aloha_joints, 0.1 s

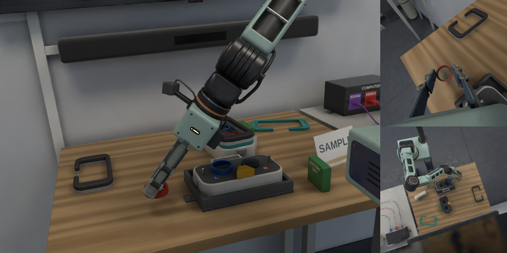R joints 5 65 62 131 44 -38 86, 317 422 74, 21 56 -80, 93 -36 -1, 47. Torso joints 354. Camera -322 452 409, 93 -15 -34, -18 -98 -7
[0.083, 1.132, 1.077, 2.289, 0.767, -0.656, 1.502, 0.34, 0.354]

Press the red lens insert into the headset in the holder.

[0.218, 0.966, 1.075, 2.337, 0.837, -0.415, 1.358, 0.28, 0.354]
